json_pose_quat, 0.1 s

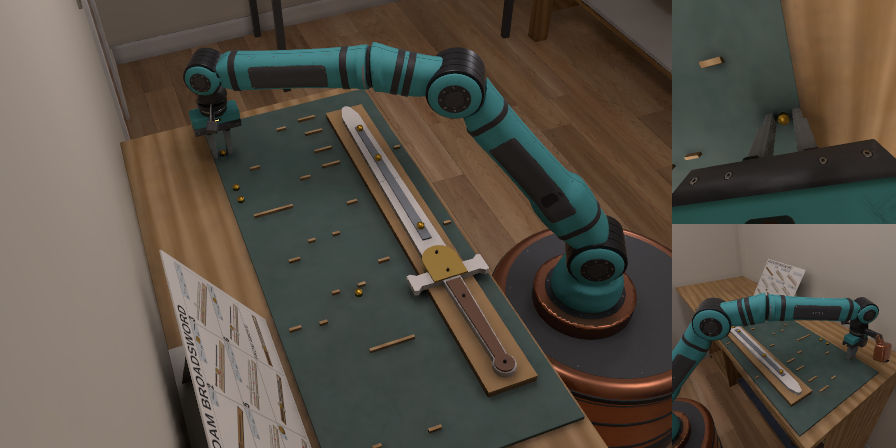R 937 -278 23, 0 0 -100, 98 19 0, 25. Base. Camera 812 1183 1167, -7 -71 -70, -99 15 -5
{"arm": {"position": [0.937, -0.278, 0.023], "rotation": [0.000, -0.636, -0.772, 0.000], "gripper": 0.025}, "base": [0.000, 0.000, 0.000]}

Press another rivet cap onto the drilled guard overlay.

{"arm": {"gripper": 0.000}}
